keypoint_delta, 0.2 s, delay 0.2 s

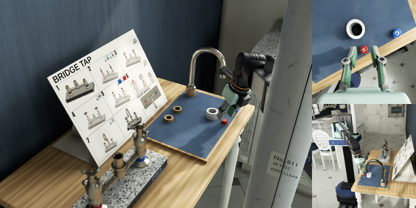R 241 672 956, -15 95 27, 86 0 50, 33. Camera 724, 0 55 83, 100 0 0

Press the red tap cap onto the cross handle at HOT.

R499519501
